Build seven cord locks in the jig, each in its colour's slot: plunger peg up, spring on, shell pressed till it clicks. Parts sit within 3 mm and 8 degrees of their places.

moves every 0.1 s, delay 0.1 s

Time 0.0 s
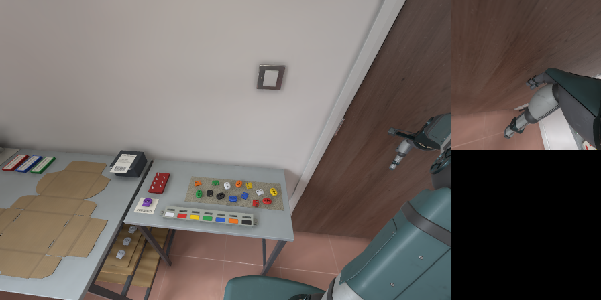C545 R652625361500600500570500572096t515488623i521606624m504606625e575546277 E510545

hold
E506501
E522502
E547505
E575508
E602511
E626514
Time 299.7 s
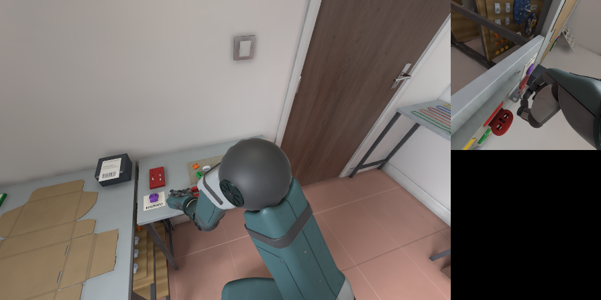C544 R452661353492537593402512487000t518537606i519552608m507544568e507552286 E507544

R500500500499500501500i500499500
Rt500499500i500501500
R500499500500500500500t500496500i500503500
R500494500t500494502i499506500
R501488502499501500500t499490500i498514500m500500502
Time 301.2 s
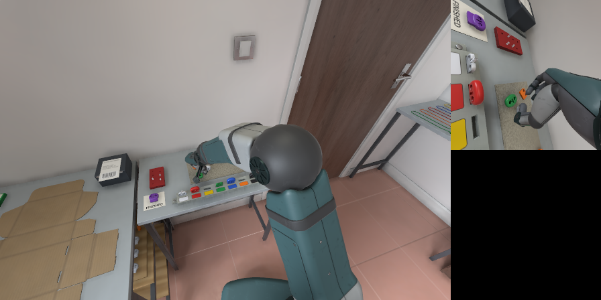C544 R470658378518597517425502566014t517526606i517567608m507544574e519550292 E507544

R517511524488538521500
R515515520492533519500
R509511512496520512500
hold
hold
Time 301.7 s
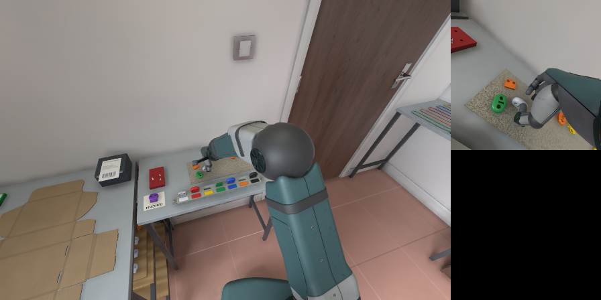C544 R475664387491600497470500595014t517526606i517567608m507544574e521556300 E507544

R501500500
R501500500500500500500
hold
R500505500t500501500i500498499
R500515500500501501500t500503499i500497498m500500498
R500517500t500501500i500499500m499500500
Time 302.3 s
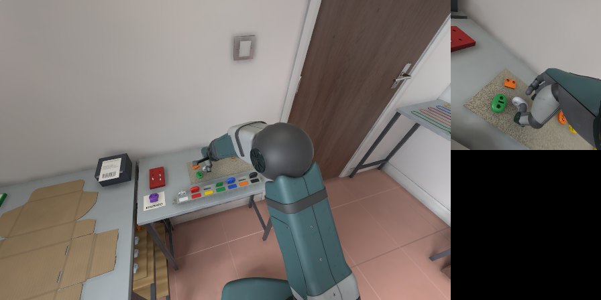C544 R475666387490599497471500596012t517527606i517566607m507544573e520557302 E507544

R501509500t500502499i500498499m500500498
Rt500502500i500498500m500500497
R500500500t500500501i500499500m500500501
Rt500502500i500498500m500499500
Rt500499501i500501501m500500502
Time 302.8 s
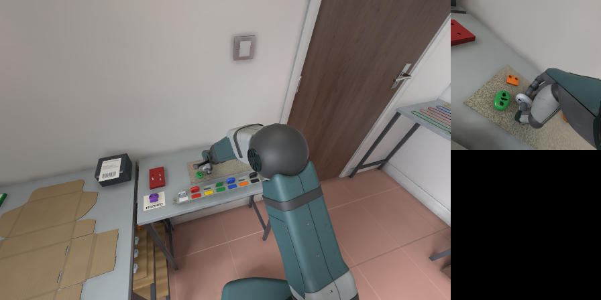C544 R475669387490599497471500596009t517529606i518564607m506543572e520558303 E507544

Rt500504500i500496501m500500502
hold
Rt500504500i500495500
Rt501503500i501495500
Ri501495500
Rt500502500i500495500
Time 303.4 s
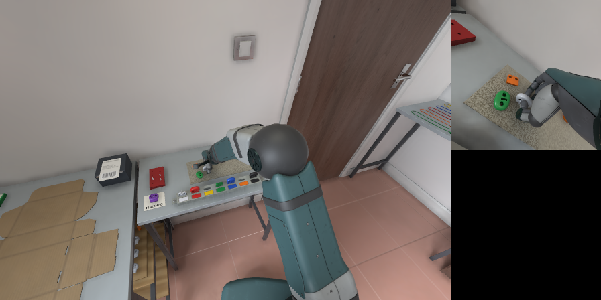C544 R475669387490599497471500596003t517533607i518559608m506543574e520558303 E507544

Rt500499499i500499499m500500499
Rm500500498
R501501500499502501500m500500497
R501501500498511508500t500503499i500497499m500500497
R501501499497520516500
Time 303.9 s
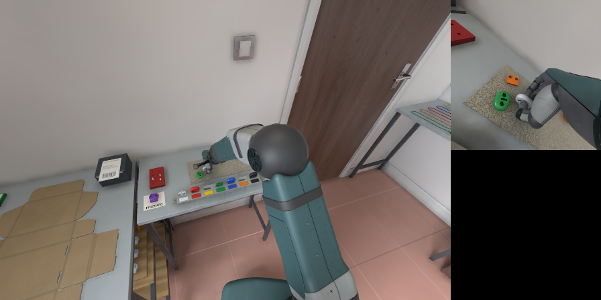C544 R475669387489599497472500596003t518532606i518558608m506543572e520558303 E507544

R501501499498524520500m500500498
R501501499499524522500
R501501500501523523500
R501501499503520523500t500501500
R501501499503512515500
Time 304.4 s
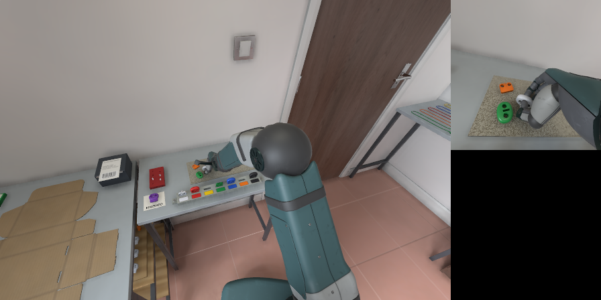C544 R474669387455589506512500599001t518534606i518557608m506543570e521557302 E507544

hold
hold
hold
Rt500503499
R500499500t501505497i501495497m500501498
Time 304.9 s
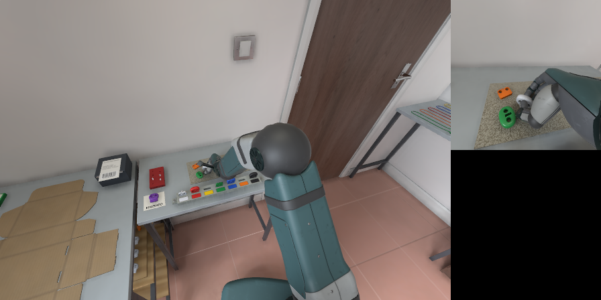C544 R474669387445582513523500597001t518533607i518557608m506543569e521558303 E507544

R500495500m500500497
R500490499t500506497i501494497m500500497
R497482495500499499500m500500497
R493476489500496498500t500505498m500500497
R486475476501492495500
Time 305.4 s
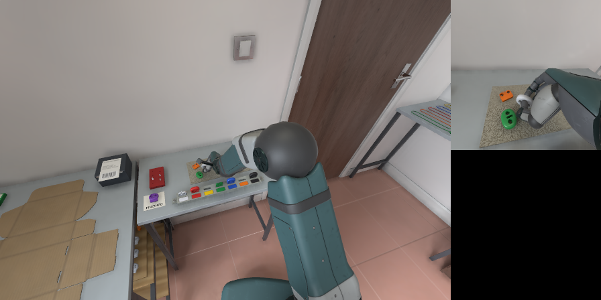C544 R473663386445583512521500598001t517534606i518557608m506544566e522555300 E507544

R479478463501487493500m500501498
R473484455501484492500
R471490452502482491500
R471496453503482491500
R473500457503483493500
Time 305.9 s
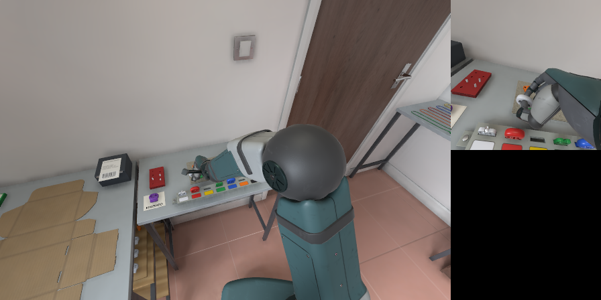C544 R462655365456590502495495600002t518534606i518557608m506545563e522546286 E507544

R479504467502487495500
R486506477501491496500
R492506488
R496504496
R498502499
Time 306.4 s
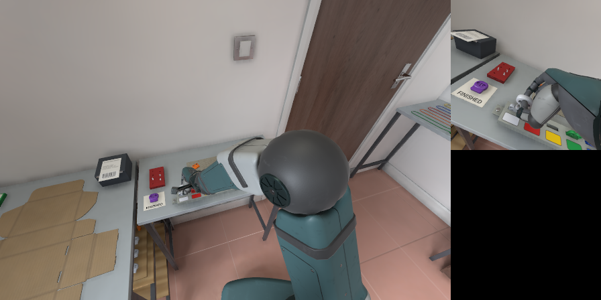C544 R455657353462593498477493597002t518534606i518557608m506545563e520545281 E507544

hold
hold
hold
R497502498499500501500
R494504497499501502500
R495505498
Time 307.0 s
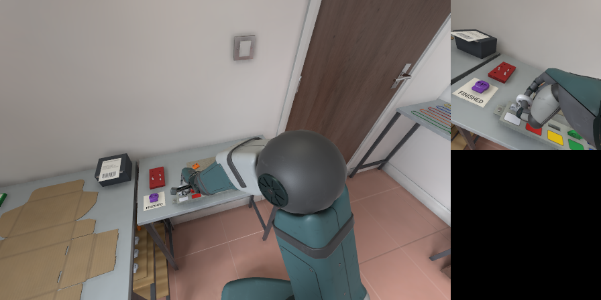C544 R454658352461592497478494597002t518534606i518557608m506545563e519545282 E507544

R498507500
R500508500
R500508500
R499508499
R499508499
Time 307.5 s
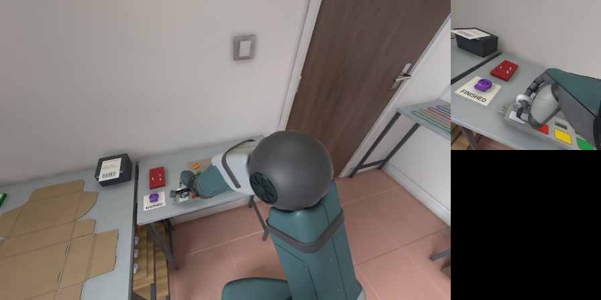C544 R453661352460592497478494597002t518534606i518557608m506545563e517547284 E507544

R499508500
R499507500500500500500
R500506500
R500505500
hold
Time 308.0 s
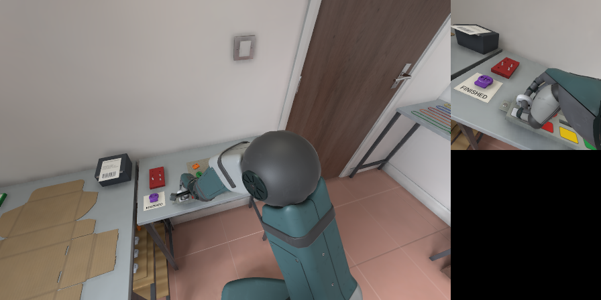C544 R452665351460592497478494597002t518534606i518557608m506545563e515548286 E507544

hold
R500500500
hold
hold
hold
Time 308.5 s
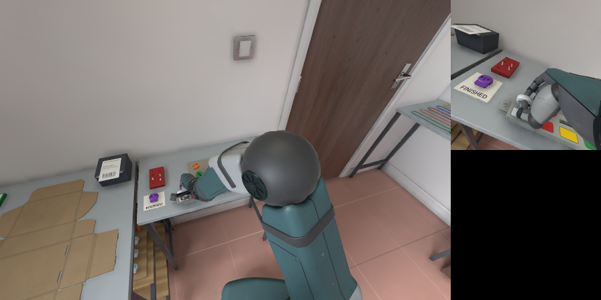C544 R452665351460592497478494597002t518534606i518557608m506545563e515548286 E507544

R500500500
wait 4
R500502500t500502499i500497499
R500504500499501500500t500499500i500501500
Rt500497500i500502500
R500501500500500500500t500495502i500505500
R500491500t499488500i499513499m500499503
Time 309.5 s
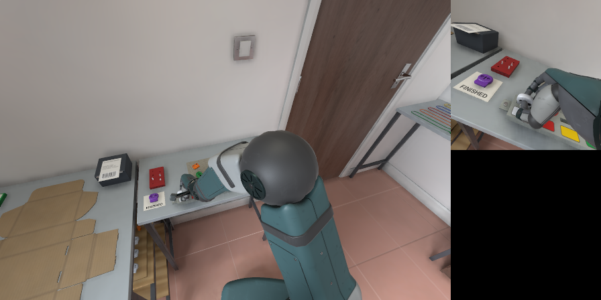C544 R452666351460592496478494597005t518531606i518559608m506545563e515549286 E507544

R502483501501499499500t499488500i498516499m500499507
R510482509501499496500t499491500i498511499m500498507
R519487518501499493500t500497500i499505500m500500506
R529491528501498489500m500500505
R538494535502497487500
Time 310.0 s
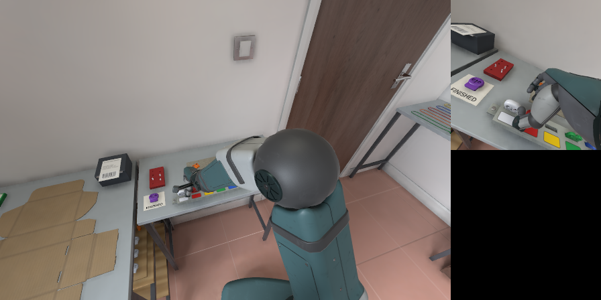C544 R460659358469595497476495597023t517520607i516574607m506543572e520546284 E507544

R543496540503495485500
R545498541503494485500
R545499542504493485500
R546500542504492485500
R547502542505491485500
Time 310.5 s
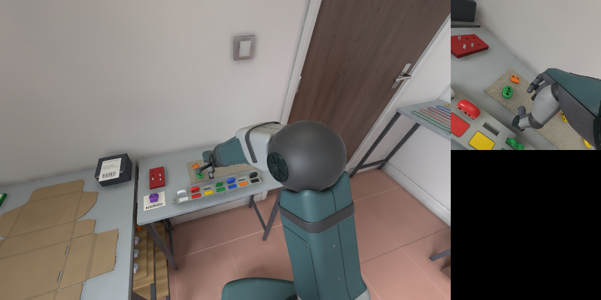C544 R481658377493600501465497594023t517520607i516574607m506543574e525548290 E507544

R546503542506491485500
R546504541506491486500
R546506541506491486500
R545509540506491487500
R542511538507492488500
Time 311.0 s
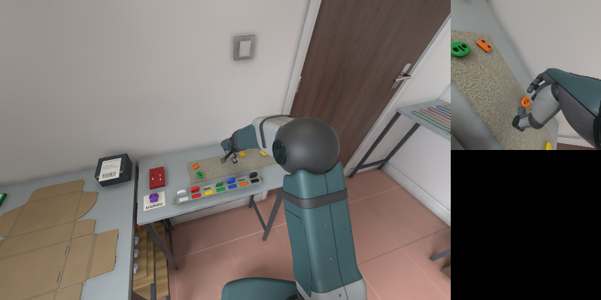C544 R507661402520597513448500585023t517520607i516574607m506543574e531556304 E507544

R535516530506494490500
R525518522505496493500
R514513512
hold
hold
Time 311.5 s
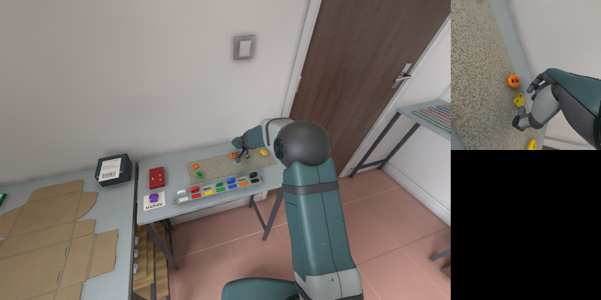C544 R518667412529593521443500582023t517520607i516574607m506543574e534562311 E507544

hold
R501509504
R501517508
R501514506
hold
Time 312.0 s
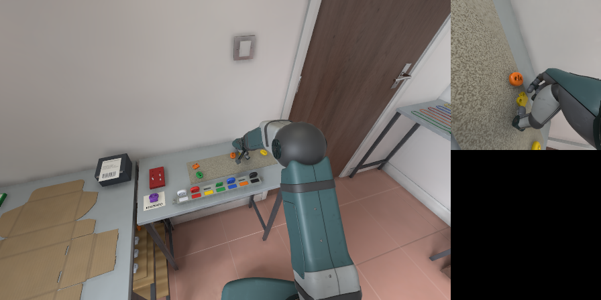C544 R519671414530593521443500582023t517520607i516574607m506543574e534565313 E507544

hold
hold
Rt500505500i500495500
hold
hold
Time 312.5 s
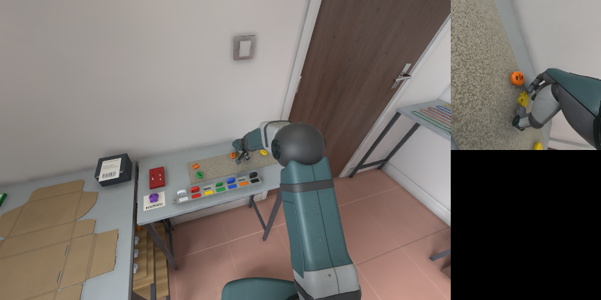C544 R519672414530593521443500582018t517523607i517570607m506543574e534565314 E507544

Rt500503500i500495500
Ri500495500
hold
Rt500499499i500499499
Rt500501499i500499499m500500497
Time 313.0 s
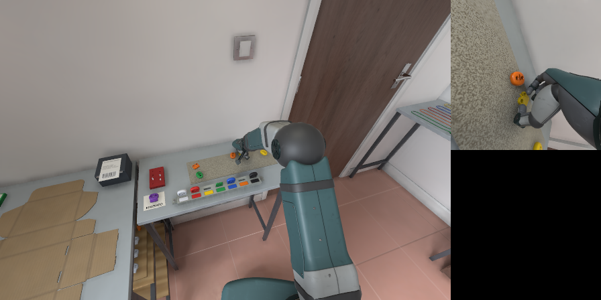C544 R519672414530593521443500582015t517525607i517566608m506543574e534565314 E507544

R500500500501498498500
R500500500507490492500t501503499i501497499m500500497
R499500500513482485500m500500497
R499501499517479481500m500500497
R500501499519481482500t500502499m500500497
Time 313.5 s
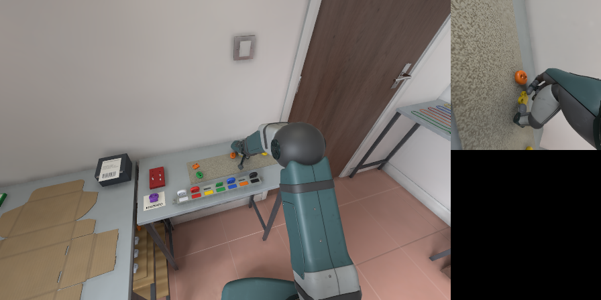C544 R519671415537584538429499571014t518525606i518567607m507543570e533565314 E507544

R500500499513489488500i500496499
hold
Rm500501499
R501501500500500500500
hold
Ri501497499
R500501500500501501500t500501500i500499500
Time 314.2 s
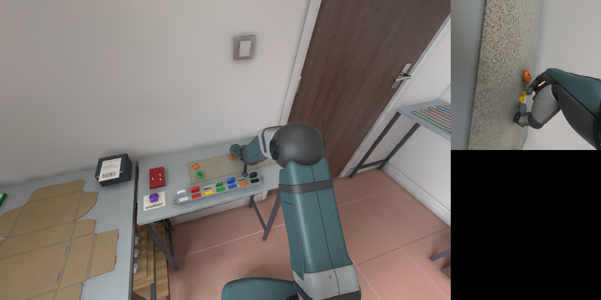C544 R519671415542572556420500560014t518526606i517567608m506544567e532564313 E507544

Rt500499500i500501500
Rt500496500i500503500
R501499501t499494501i499505500
R501492501t499494500i499506500m500499504
R500485500498501501500t499497500m500499505
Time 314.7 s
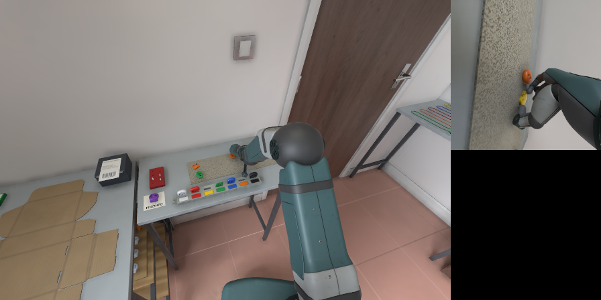C544 R519670415542572555420499560021t517522607i517571608m506544567e532564313 E507544

R501487499489509509500i500502500m500500506
R502493499480519519500t500501500m500500504
R503496499478527524500
R502498498481530525500
R502499498485533525500m500500501
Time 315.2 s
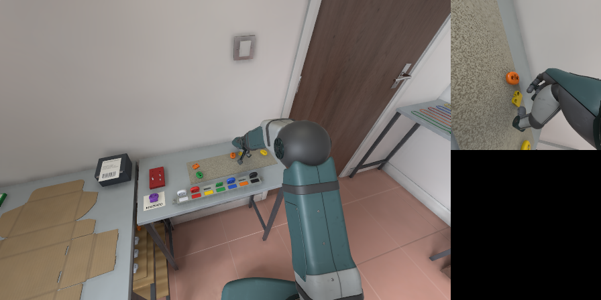C544 R519667413530593523442499581023t516520607i517574608m506543574e534562311 E507544

R502499499489534526500
R502500498493535526500
R502500497496535526500
R502500497500535526500
R502500498503534527500
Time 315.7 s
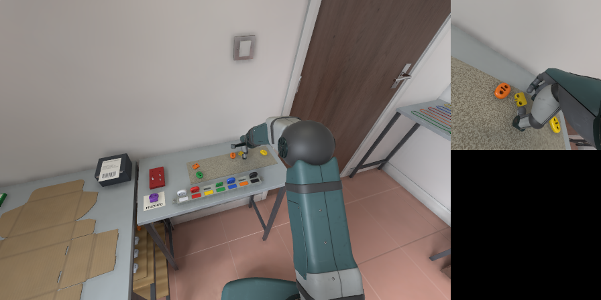C544 R519667411489599501502499600023t516520607i517574608m506543574e536563312 E507544

R502501497507532528500
R503502496510530529500
R502503496515527530500
R502503497517522528500
R502502497511513518500
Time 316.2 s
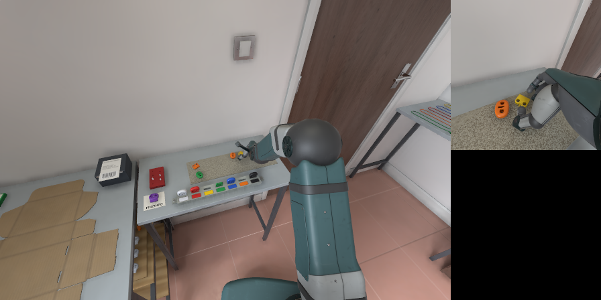C544 R518667411448578535554499584023t516520607i517574608m506543574e538561310 E507544

R501501499504505507500
R500500500
R500500500500500500500
R500501501i500499500
R500509506t500503499i500497499m500500499
R500517510t500501500i500499500m499500500
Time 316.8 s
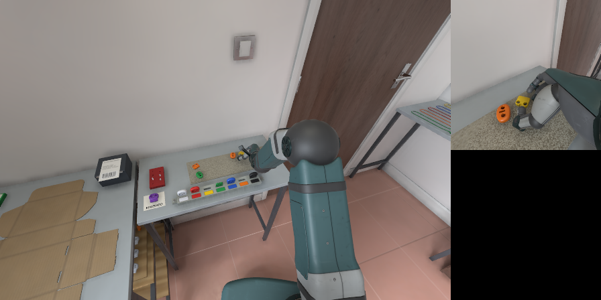C544 R518667411443570544561500579023t516520607i517574608m506543574e538562312 E507544

R501514508t500503499i500498499m500500499
Rt500499500i500500501m500500501
Rt500501500i500498500m500500499
Ri500500501m500500501
R500500500500500501500t501504500i501495500
